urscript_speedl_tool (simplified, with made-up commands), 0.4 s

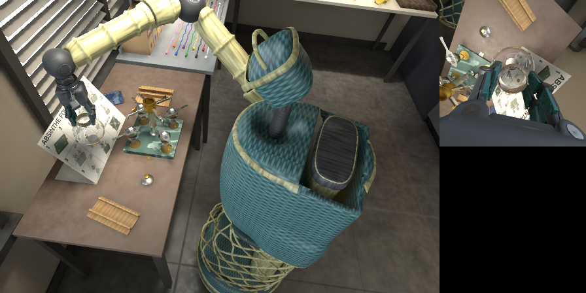R -444 746 691, -1 100 -1, -98 -1 -18, 52. Base. Camera 1869, 6 78 62, 100 -7 0

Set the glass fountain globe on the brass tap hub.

speedl(in_tool([-0.150, -0.181, -0.070, 0.00, 0.00, 0.00]), a=5)
rq_move(158)
set_base([0.000, 0.000, 0.000])
